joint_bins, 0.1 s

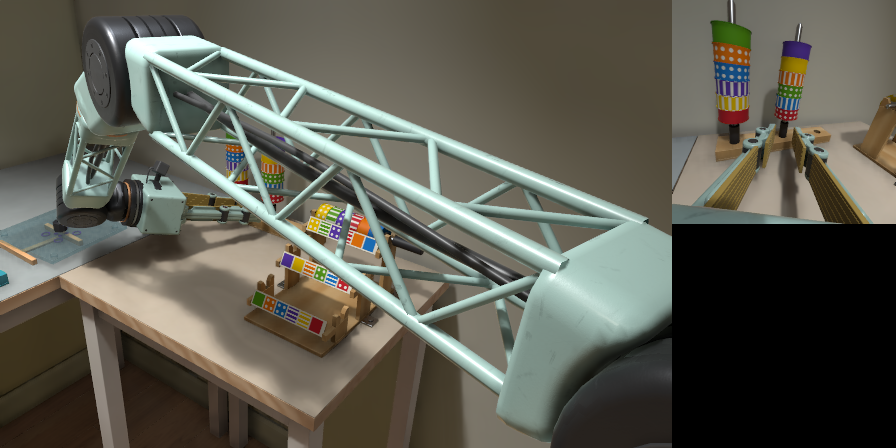R joints 17 83 53 -75 85 136, 863 -590 58, -40 -88 -25, -91 41 0, 34. Torso joints 182. Base. Camera 100 252 596, 48 -76 -44, -83 -56 7

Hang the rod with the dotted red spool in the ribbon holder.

128 129 127 128 128 127 49 128 128 128 128
